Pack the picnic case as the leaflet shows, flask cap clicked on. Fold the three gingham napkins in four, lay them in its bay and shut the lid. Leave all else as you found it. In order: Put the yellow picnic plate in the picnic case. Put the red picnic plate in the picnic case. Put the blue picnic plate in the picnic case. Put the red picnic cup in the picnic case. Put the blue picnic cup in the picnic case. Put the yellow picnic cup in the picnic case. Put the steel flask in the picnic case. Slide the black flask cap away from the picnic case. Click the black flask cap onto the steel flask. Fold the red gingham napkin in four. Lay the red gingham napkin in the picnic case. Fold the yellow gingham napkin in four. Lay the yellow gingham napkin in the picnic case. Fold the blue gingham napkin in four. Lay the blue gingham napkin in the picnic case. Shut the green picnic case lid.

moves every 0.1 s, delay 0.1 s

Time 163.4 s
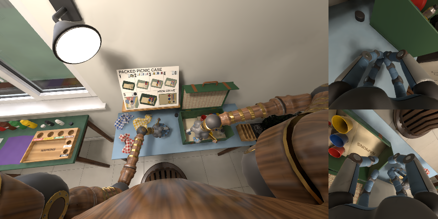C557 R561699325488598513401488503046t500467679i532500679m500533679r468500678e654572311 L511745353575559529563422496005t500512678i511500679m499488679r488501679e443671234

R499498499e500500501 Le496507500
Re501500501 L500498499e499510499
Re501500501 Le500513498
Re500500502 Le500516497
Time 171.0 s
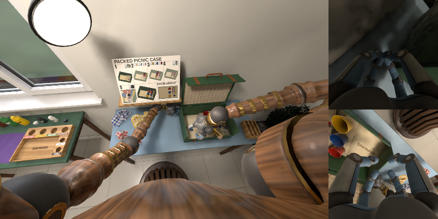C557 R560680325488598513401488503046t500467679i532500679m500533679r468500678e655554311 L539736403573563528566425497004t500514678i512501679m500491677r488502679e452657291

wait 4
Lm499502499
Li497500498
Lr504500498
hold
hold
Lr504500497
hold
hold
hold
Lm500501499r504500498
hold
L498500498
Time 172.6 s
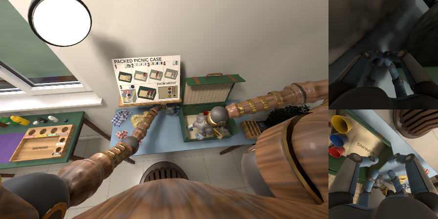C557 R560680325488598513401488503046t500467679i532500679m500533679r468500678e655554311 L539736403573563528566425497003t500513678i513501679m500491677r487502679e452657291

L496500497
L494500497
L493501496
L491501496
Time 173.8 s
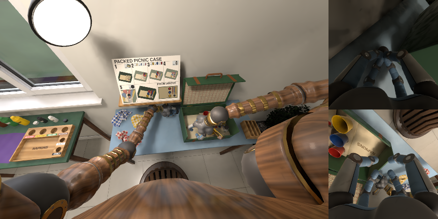C557 R560680325488598513401488503046t500467679i532500679m500533679r468500678e655554311 L528737400573563528566425497003t500513678i513500679m500490677r487501679e447660285

L493500497
L494500497
hold
L498499499
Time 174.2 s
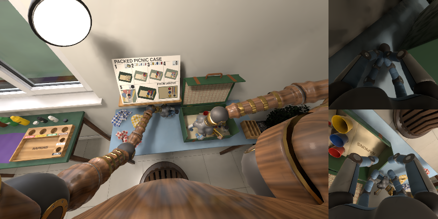C557 R560680325488598513401488503046t500467679i532500679m500533679r468500678e655554311 L526737399573562528566425497003t500513678i513500679m500490677r487501679e446661283

hold
Lm499502499
hold
hold
hold
hold
hold
Li496499498
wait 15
L500498499500501501500
L501498499500501502500
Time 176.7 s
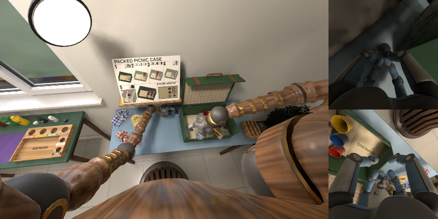C557 R560680325488598513401488503046t500467679i532500679m500533679r468500678e655554311 L526737399573563528566425497003t500513678i512500678m499490677r487501679e446661283

L502498500501501502500
L502498499501502502500
L503497499501502503500
L503496500501502503500
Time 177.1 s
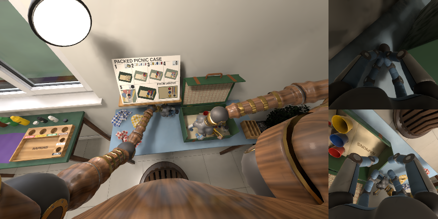C557 R560680325488598513401488503046t500467679i532500679m500533679r468500678e655554311 L527737399571565526568427495003t500513678i512500678m499490677r487501679e446661284

L504496501501502503500
L504496501502502504500
L504496500502503504500
L504496500501503503500
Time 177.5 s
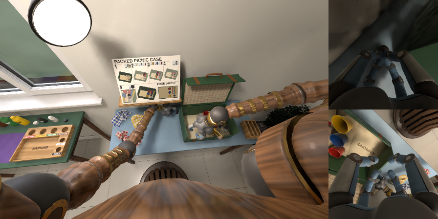C557 R560680325488598513401488503046t500467679i532500679m500533679r468500678e655554311 L528736399569568526572431492003t500513678i512500678m499490677r487501679e447660286

L505497500501502503500i496499498
L504497500502502504500
L504496500502503504500
L504497500501502503500
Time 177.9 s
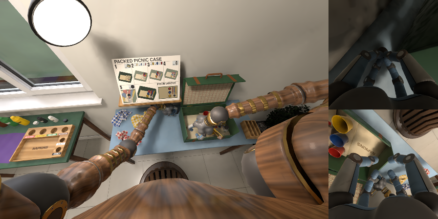C557 R560680325488598513401488503046t500467679i532500679m500533679r468500678e655554311 L531735400565571525575436486003t500513678i512500678m499490677r487501679e448659287

L506498501501502503500
L509498502
L511499502
L510500501
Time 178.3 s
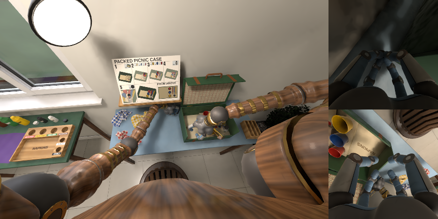C557 R560680325488598513401488503046t500467679i532500679m500533679r468500678e655554311 L534735401564573524577438484003t500513678i512500678m499490677r487501679e450658290

L508500501
L505501501
L502504500
L501504499
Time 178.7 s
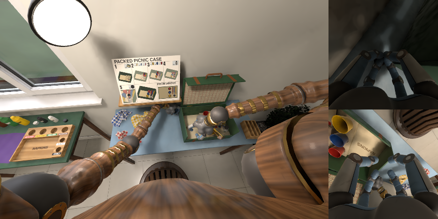C557 R560680325488598513401488503046t500467679i532500679m500533679r468500678e655554311 L538736402564573524577438484003t500513678i512500678m499490677r487501679e452656292

L500502499
Lm500502499
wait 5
Lm499501499
hold
hold
Li496500498
L499500498
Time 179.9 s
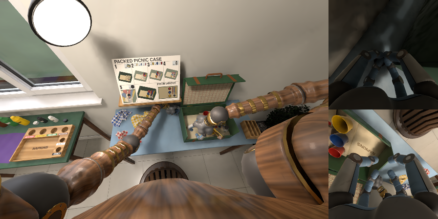C557 R560680325488598513401488503046t500467679i532500679m500533679r468500678e655554311 L538737402564573524577438484003t500513678i512500678m499491677r487502679e453655293

hold
hold
Lr504501498
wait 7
Li497500498
hold
hold
hold
hold
hold
Lr504500498
Lm498500500
hold
hold
L499501499
hold
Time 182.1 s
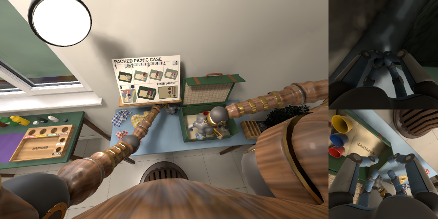C557 R560680325488598513401488503046t500467679i532500679m500533679r468500678e655554311 L538737402564573524577438484003t500513678i512501678m499491676r487502679e453656293

L500501499m499500500
hold
hold
hold
Lr503500498
hold
Lm499499501
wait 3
L498500498
L497500497
L495501497r503501498
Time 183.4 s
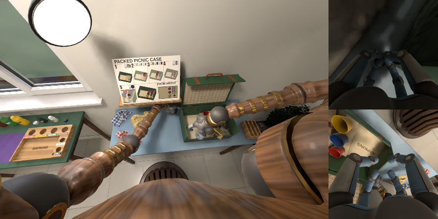C557 R560680325488598513401488503046t500467679i532500679m500533679r468500678e655554311 L538737402563573524577439484002t500513678i513501678m499492676r487502679e453656293

L494501497
L492500496
L491500496
L490500496
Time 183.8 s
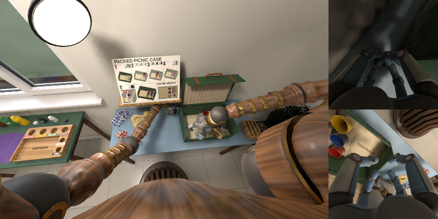C557 R560680325488598513401488503046t500467679i532500679m500533679r468500678e655554311 L535737401564573524577438484001t500513678i513501678m499492676r487503678e451657291

L490500496
L490500496m499498500
L490500496
L491500496
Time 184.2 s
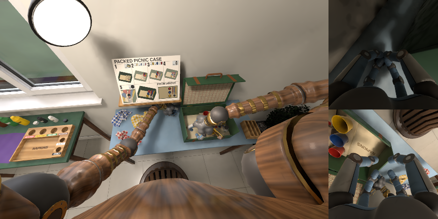C557 R560680325488598513401488503046t500467679i532500679m500533679r468500678e655554311 L531737400564573524577438484002t500513678i513501678m499492675r487503678e449658289

L493500497
L494500498
L495500498
hold
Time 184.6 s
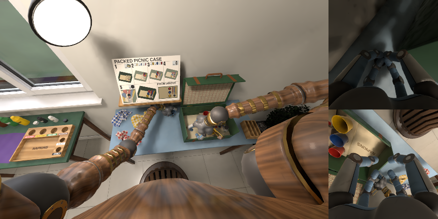C557 R560680325488598513401488503046t500467679i532500679m500533679r468500678e655554311 L529737399564573524577438484002t500513678i513501678m499492675r487503678e448659287

Lr504500498
hold
hold
hold
hold
hold
hold
hold
hold
hold
Lm499499501
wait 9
L498500498
L496500496
L494500495
L492500494
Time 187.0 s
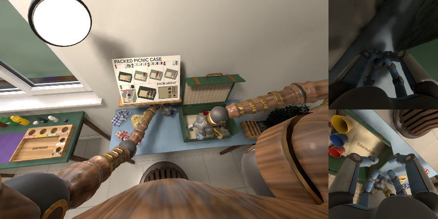C557 R560680325488598513401488503046t500467679i532500679m500533679r468500678e655554311 L528737399564573524577438484002t500513678i513501678m499492675r487502678e448660286

L491500492
L489500490
L489500488
L490500486
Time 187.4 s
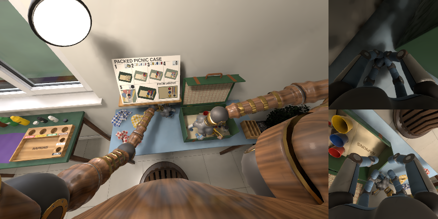C557 R560680325488598513401488503046t500467679i532500679m500533679r468500678e655554311 L524737395564573524577439484002t500513678i513501678m499492675r487502678e446662282

L492500484
L494500483
L496500482
L497500481
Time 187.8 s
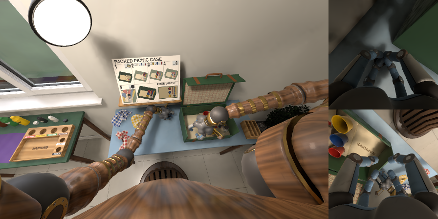C557 R560680325488598513401488503046t500467679i532500679m500533679r468500678e655554311 L521737390564573524577439484002t500513678i513501678m499491675r487502678e445665275

L498500481
L498501481
L498501481
L499500481
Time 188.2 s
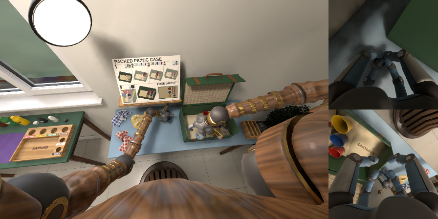C557 R560680325488598513401488503046t500467679i532500679m500533679r468500678e655554311 L520737382563573524577439484002t500513678i513501678m500492675r487502678e444667266

L499500480
L499500480
L498500481
L498500481
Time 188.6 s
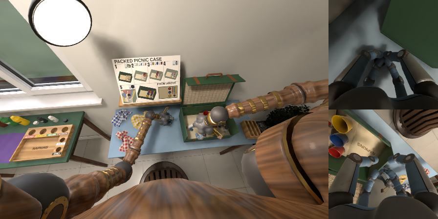C557 R560680325488598513401488503046t500467679i532500679m500533679r468500678e655554311 L520737374563573524577439484002t500513678i513501678m499491675r487502678e444669258

L499500481
L499501481
L499500481
L498500480
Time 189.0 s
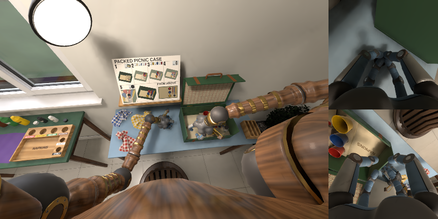C557 R560680325488598513401488503046t500467679i532500679m500533679r468500678e655554311 L519737366564573524577439484002t500513678i513501678m499491675r487502678e443670250

L498500481
L499501481
L499501481
L498500481i497500498m498498501
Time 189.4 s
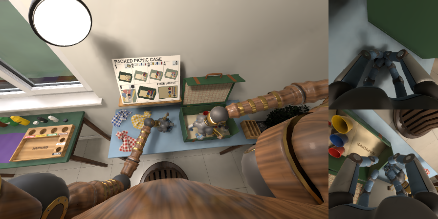C557 R560680326488598513401488503046t500467679i532500679m500533679r468500678e655554311 L519737358563573524577439484002t500513678i513501678m500492675r487502678e443671242

L498500482
L499500485
L499501487
L499500489
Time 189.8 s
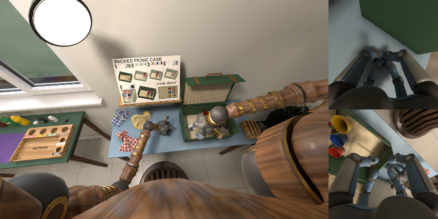C557 R560680326488598513401488503046t500467679i532500679m500533679r468500678e655554311 L518737352564573524577438484002t500513678i513501678m499491675r487502678e443671235

L499500492
L499501494
Lr504500498
L499500498
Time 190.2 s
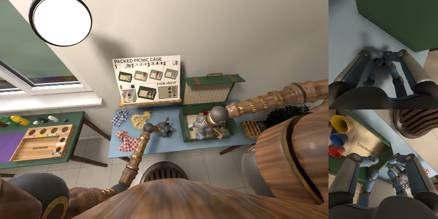C557 R560680326488598513401488503046t500467679i532500679m500533679r468500678e655554311 L518737348564573524577438484002t500513678i513501678m499491675r487502678e443671232

hold
hold
hold
hold
hold
hold
hold
hold
hold
hold
hold
hold
hold
hold
hold
hold
hold
hold
hold
hold
hold
hold
hold
hold
hold
hold
hold
hold
hold
hold
hold
hold
hold
Li496499498
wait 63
L498495499
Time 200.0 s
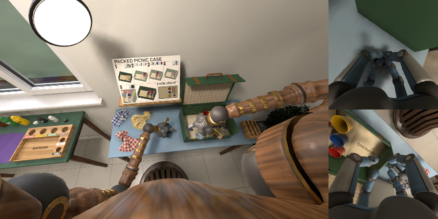C557 R560680326488598513401488503046t500467679i532500679m500533679r468500678e655554311 L518737348564573524577438484002t500513678i513501678m499492675r487502678e443671232

L497490499
L495486499501501501500
L493484498501502502500t500500499i500500499m499496500r501500498
L490483497502504503500t500502499i503500500m499492501r498500499
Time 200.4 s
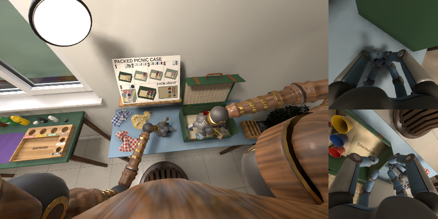C557 R560680326488598513401488503046t500467679i532500679m500533679r468500678e655554311 L517735347563574524577439484004t500513678i512500678m498489676r487502678e443671231

L487485496503507504500t500501499i502501499m499494500r500500499
L483487494505509506500t500501500i501501500m500497501r499501500
L479488493506511508500t500504501i504500501m501494501r496500501
L478488492506512509500t500500499i498500498m501501498r502500498
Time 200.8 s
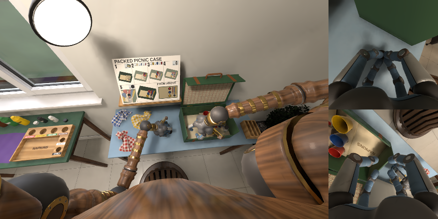C557 R560680326488598513401488503046t500467679i532500679m500533679r468500678e655554311 L512728346561576522579444475012t500514677i514500677m497483677r486501677e442671229

L478488493506513509500t500504501i505500501m501498501r495499501
L478488493506513509500i504500502m501500502r496499502
L478488492506512510500t500504501i506500502m501498502r495499502
L478489492506512510500t500502501i503500501
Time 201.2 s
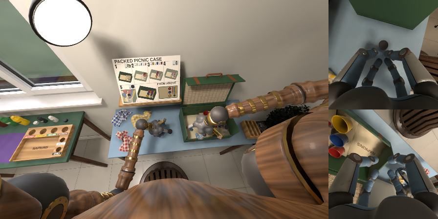C557 R561680326488598513401488503046t500467679i532500679m500533679r468500678e655554311 L501722343553582519579460453018t500518678i517500678m499480678r482501678e442671227

L478489492506512509500t500503500i503500500m501498500r497500500
L478489492506512509500t500502500r498500500
L478489492506513509500t500503500i503500500m500498500r497500500
L477489492506513509500i502500500
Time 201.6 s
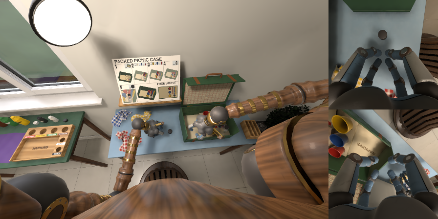C557 R561680326488598513401488503046t500467679i532500679m500533679r468500678e655554311 L493718340546587518574474438022t500521678i521500679m500479678r480501679e441670225

L478489492506512509500t500502500i502500500m500498500r498499500
L478489492507512510500r498499500
L478489492506512510500t500503500i503500500m501496500r497499500
R495499500500501500500 L479490493505513508500i503500500r497500500
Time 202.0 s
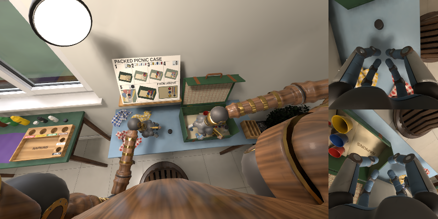C557 R561680326488598513401488503046t500467679i532500679m500533679r468500678e655554311 L483713337537591520563491423026t500523678i523500678m500477678r477500679e440670221

R491500501499503500500t500498500i502500500m500502500r498500500 L479492493504514507500t500503500i503500500r497500500
R487501503499504499500 L479494494502514507500t500505500i505500500m500495500r495500500
R483501504499505499500t500497500i503500500m500503500r497500500 L480495496500515506500t500503500i503500500m500497500r497500500
R478501505498507500500 L481496496499516505500t500506500i507500500m500493500r493500500
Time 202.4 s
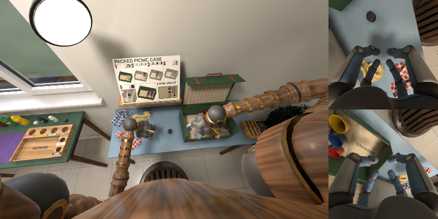C557 R557681327489599512401488507049t500466679i534500679m500534679r467500678e653557315 L472709334529594519543505410035t500527678i527500678m500473678r473500679e439670220

R474501506498508499500t500497500i503500500m500503500r496500500 L481497495499515505500t500503500i504500500m500497500r496500500
R470502507498510499500i503500500m500503500 L481496495500515506500t500507500i508500500m500493500r492500500
R467503509498511499500t500497500i503500500m500503500r497500500 L481496495500515506500t500503500i503500500m500497500r497500500
R468505510498511499500t500497500i503500500m500503500r497500500 L482496495499515505500t500507500i508500500m500492500r492500500
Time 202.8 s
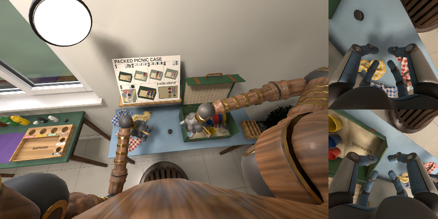C557 R547682330491599510403490520055t500463679i537500679m500537679r463500678e646566324 L464708332525596513519508402046t500533678i533500678m500468678r467500679e438670223

R469507510497511499500t500497500i503500500m500503500r497500500e473523524 L481496495499515505500t500503500i503500500m500496500r497500500
R472509511497512499500t500497500i504500500m500504500r496500500e474521521 L481496495500516506500t500508500i508500500m500492500r492500500
R475511512497512499500 L481496496500516506500t500503500i503500500m500497500r497500500
R476513513498512498500t500497500i504500500m500504500r496500500 L482496495500515505500t500507500i508500500m500492500r492500500
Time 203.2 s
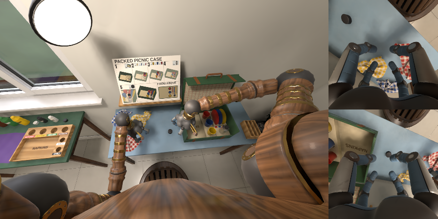C557 R534685335495600506408493538062t500459679i540500679m500541679r460500678e634577334 L455706330519598507495508400059t500540679i539500678m500461678r461500679e438671226

R477514513498512498500t500497500 L482496495500515505500t500503500i504500500m500496500r496500500
R479514513497511498500t500496500i504500500m500504500r496500500 L481497495500515506500t500508500i508500500m500492500r492500500
R481515512498510499500 L482497495499514506500t500503500i503500500m500497500r497500500
R487511507499506499500t500498500i503500500m500503500r497500500 L488498495499510504500t500507500i508500500m500492500r493500500e491500504
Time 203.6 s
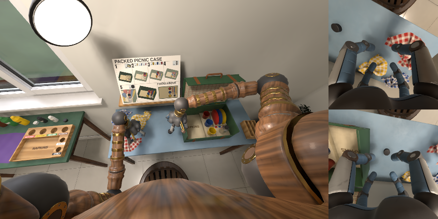C557 R524691341499600502416498554070t500455679i544500679m500545679r456500678e623587340 L447705328513599503470507405073t500546679i546500678m500454678r454500679e438671228

R494507502500503500500 L494499496500506502500t500506500r494500500e485499502
R497505501t500499500 L496499497500504501500e484499502
R498505500500501500500 L495498498500503501500e485499504
R498504500500501500500 L495498499500503502500e486499504
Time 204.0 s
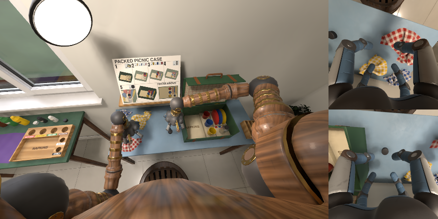C557 R521695343500600501420499560074t500453679i547500679m500547679r453500679e620592341 L444704327509600501460505409087t500553679i553500678m500447678r447500679e432671228

R497505501500501500500 L496499499500503501500e488499503
R497505501500502500500 L496500498500503501500e489499502
R497505501 L495499498500503501500e489499502
R497506501500501499500 L495498498501504501500t500503500i503500500m500497500r497500500e488498502
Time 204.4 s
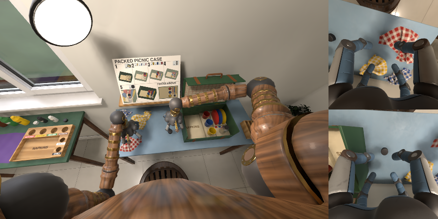C557 R520698344500600500421499561075t500453679i547500679m500547679r453500679e618594342 L442704327507600501455504411089t500555679i554500678m500446678r446500679e426670229

R497513501500501499500 L493498498501506502500e483497502
R497521502500501500500 L490498497500508503500t500502500e479496503
R497527502 L489498496500509503500t500502500i503500500m500497500r497500500e479496503
R498531502500501500500 L491498497500508503500e482496503
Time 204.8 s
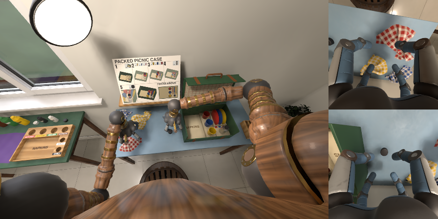C557 R518704346500600500422500563075t500453679i547500679m500547679r453500679e615598342 L438703326504600500447502416094t500557679i556500678m500444678r443500679e418669229

R498532501 L492498497500507503500t500502500i503500500m500497500r497500500e486497503
R499529501 L494498498500505502500e492498502
R500524500 L495499498500503501500
R500519500
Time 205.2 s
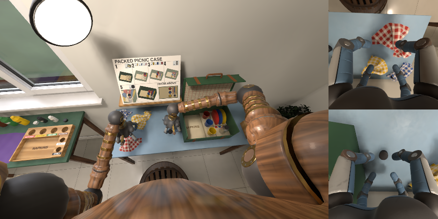C557 R518717346501600499423501564075t500453679i547500679m500547679r453500679e612605340 L435703325500600500438500421098t500559679i559500678m500441678r441500679e411667229

R499515500
R499511500
R500506499
R500502499
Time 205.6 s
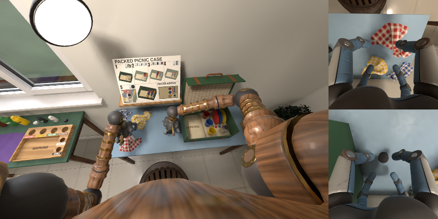C557 R517726347500600500423501564075t500453679i547500679m500547679r453500679e610609339 L434703325500600500437500423099t500559679i560500678m500440678r440500679e411667229

hold
hold
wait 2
R500502499t500501500i498500500m500498500r502500500
R500505499t500505499i492500498m500492498r507500498e497500502
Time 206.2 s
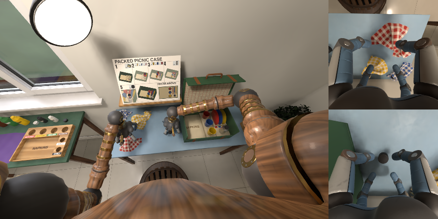C557 R517727347500600500423500563075t500453679i547500679m500547679r453500679e610610339 L434703325500600500437500422099t500559679i560500678m500440678r440500679e411667229

R500508500t500504500i496500500m500496500r504500500
R499510500t500505498i493500498m500493498r506500498
R499513499t500500501i501500501m500500501r499500501
R500516500t500503501i497500501m500497501r502500501
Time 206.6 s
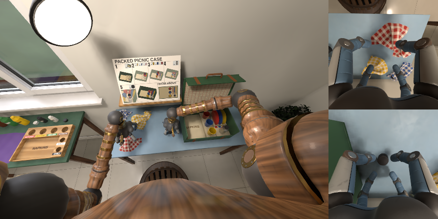C557 R517730347500600500423500563065t500457678i542500678m500542678r458500678e609611339 L434703325500600500437500422099t500559679i560500678m500440678r440500679e411667229

R500517499
R500517499t500505500i496500500m500496500r503500500
R500514499t500503499m500497499
R500511499t500507498i490500497m500490497r509500497
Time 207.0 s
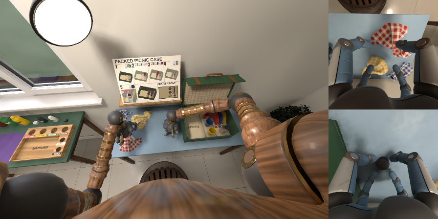C557 R517738347500600500423501563059t500461679i539500679m500539679r459500679e607615337 L434702325500600500437500422099t500559679i560500678m500440678r440500679e411667229

R500508499t500501500i499500500m500499500r501500500
R500506499t500501500i498500500m500498500r502500500
Rt500506498i492500497m500492497r508500497
R500500499t500499501i502500501m500502501r500500501
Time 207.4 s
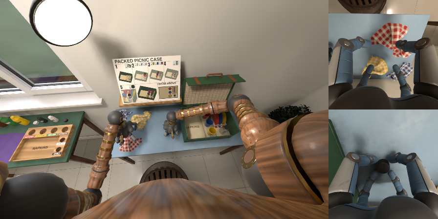C557 R517742347500600500423500564051t500464678i535500678m500534678r463500678e605618336 L434703325500600500437500422099t500559679i560500678m500440678r440500679e411667229

hold
hold
Rt500502500i499500501m500499501r500500501
Rt500505500i496500500m500496500r504500500
Rt500505500i495500500m500495500
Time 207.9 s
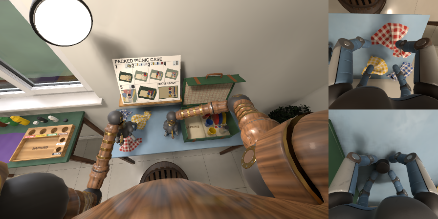C557 R517742347500600500423500564052t500464679i536500679m500536679r464500679e605618336 L434703325500600500437500422099t500559679i560500678m500440678r440500679e411667229

Rt500505500i495500500m500495500r505500500
Rt500505500i495500500m500495500r504500500
Rt500505500i495500500m500495500r504500500
Rt500500499i495500500m500500499r500501500
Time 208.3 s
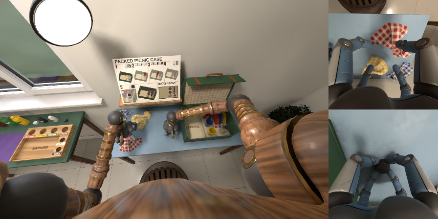C557 R517742347500600500423500563040t500471679i530500679m500530679r469500679e605618336 L434703325500600500437500422099t500559679i560500678m500440678r440500679e411667229

Rt500511494i485500492m500484492r515500493
Rt500522488i470500482m500469482r530500483
Rt500525486i466500477m500464478r536500478
Ri467501480
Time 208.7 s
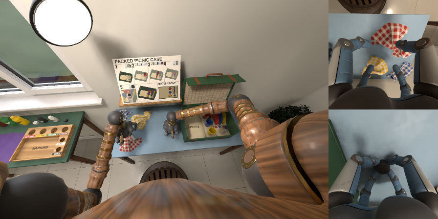C557 R517742347500600500423500563036t500473678i526500678m500528678r471500678e605618336 L434703325500600500437500422099t500559679i560500678m500440678r440500679e411667229

Rt500524486i467501479
Rm499465478r535499478
Ri466501478m499464477r536499477
Rt500525486m499463477
